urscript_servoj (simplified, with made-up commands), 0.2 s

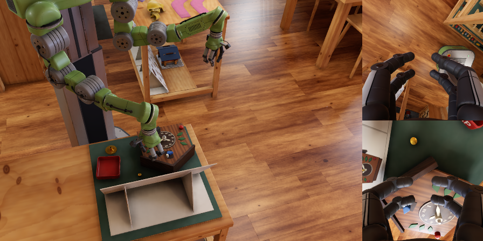R joints -8 5 73 26 135 130 -30, 566 -115 96, -1 4 -100, -99 14 1, 28, tips 18 -22 131, 18 22 131, -18 21 131, -18 -22 130. L joints 39 -6 95 29 105 164 156, 422 475 208, 0 0 -100, 0 -100 0, 29, tips 18 23 146, 18 -22 147, -18 -22 147, -18 22 147. Torso joints 675. Base. Camera 1273 -742 1277, -45 53 -72, 74 68 3
right: servoj([-0.1482, 0.0819, 1.2691, 0.4553, 2.3559, 2.2739, -0.5302])
right: rq_move(197)
right: set_thumb([0.018, -0.022, 0.131])
right: set_index([0.018, 0.022, 0.131])
right: set_middle([-0.018, 0.021, 0.131])
right: set_ring([-0.018, -0.022, 0.130])
left: servoj([0.6839, -0.0977, 1.6596, 0.5006, 1.8384, 2.8700, 2.7246])
left: rq_move(197)
left: set_thumb([0.018, 0.023, 0.146])
left: set_index([0.018, -0.022, 0.147])
left: set_middle([-0.018, -0.022, 0.147])
left: set_ring([-0.018, 0.022, 0.147])
set_torso([0.675])
set_base([0.000, 0.000, 0.0000])

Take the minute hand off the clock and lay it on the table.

right: servoj([-0.2013, 0.1000, 1.2169, 0.5055, 2.3507, 2.2760, -0.3135])
right: set_index([0.018, 0.023, 0.130])
right: set_middle([-0.018, 0.021, 0.130])
left: rq_move(196)
left: set_thumb([0.018, 0.022, 0.146])
left: set_index([0.018, -0.023, 0.147])
left: set_middle([-0.018, -0.023, 0.147])
left: set_ring([-0.018, 0.023, 0.147])
set_base([0.000, 0.000, 0.0002])
